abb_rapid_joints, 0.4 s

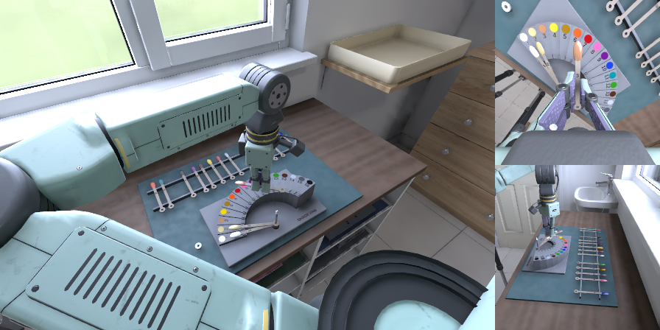R joints -46 107 81 129 72 86 54, 564 -133 121, 1 -1 -100, 67 -74 1, 7. Torso joints 610. Base. Camera 273 91 546, 60 -38 -70, -57 -82 -3
MoveAbsJ [-46.1,107.3,80.9,129.1,71.6,85.5,54.2], vmax, fine, tool0;
g_MoveTo 7.2;
Set_torso [610.0];
Set_base [0.0,0.0,0.0];

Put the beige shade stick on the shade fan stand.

MoveAbsJ [-55.6,107.1,79.1,137.2,70.6,84.5,47.0], vmax, fine, tool0;
g_MoveTo 0.4;
